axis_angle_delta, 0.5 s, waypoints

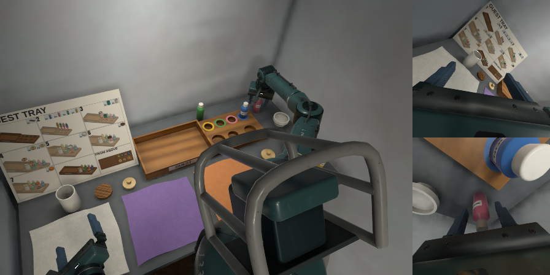R 320 -791 57, 8 -26 -96, 96 28 0, 60. L 460 121 160, 87 -43 -23, -25 -81 53, 110. Base. Camera 64 221 903, 30 -60 -74, -85 -52 8

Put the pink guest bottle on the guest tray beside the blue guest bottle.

right position: 0.0 0.0 -0.3; gripper: 5.6
left position: 0.0 0.0 0.1; rotation: 0.16 -0.97 0.17 0.5
base: 0.0 0.0 0.0
